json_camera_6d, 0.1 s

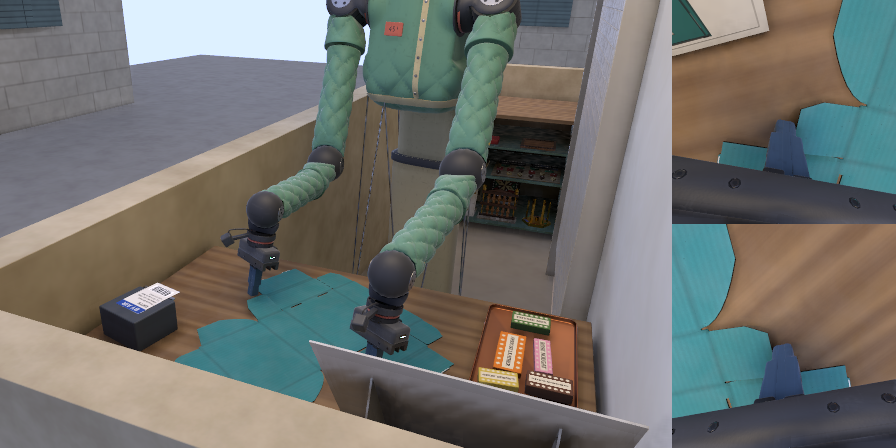R -205 163 1352, -18 95 26, -66 -31 69, 0. L 66 290 1066, -18 95 25, -65 -31 69, 0. Base. Camera 709, 2 -92 -39
{"right": {"position": [-0.205, 0.163, 1.352], "rotation": [-0.735, 0.049, -0.677, -0.655, -0.309, 0.689], "gripper": 0.000}, "left": {"position": [0.066, 0.290, 1.066], "rotation": [-0.736, 0.043, -0.675, -0.653, -0.308, 0.692], "gripper": 0.000}, "base": [0.000, 0.000, 0.000]}

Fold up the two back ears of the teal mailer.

{"right": {"position": [-0.201, 0.172, 1.354], "rotation": [-0.734, 0.045, -0.678, -0.656, -0.307, 0.690], "gripper": 0.000}, "left": {"position": [0.064, 0.297, 1.072], "rotation": [-0.736, 0.042, -0.675, -0.653, -0.307, 0.693], "gripper": 0.000}, "base": [0.000, 0.000, 0.000]}
